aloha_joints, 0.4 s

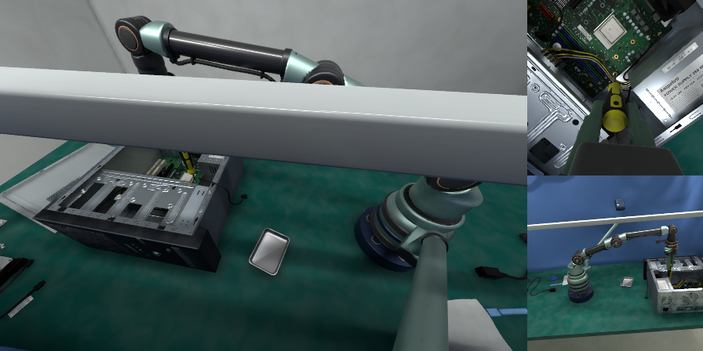R joints -39 62 23 93 42, 458 366 967, 3 3 -100, -7 -100 -3, 25. Camera 44 413 1256, 54 -40 -74, -60 -80 0
[-0.674, 1.076, 0.400, 1.623, 0.742, 0.31]

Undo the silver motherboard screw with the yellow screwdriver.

[-0.673, 1.053, 0.443, 1.600, 1.669, 0.20]
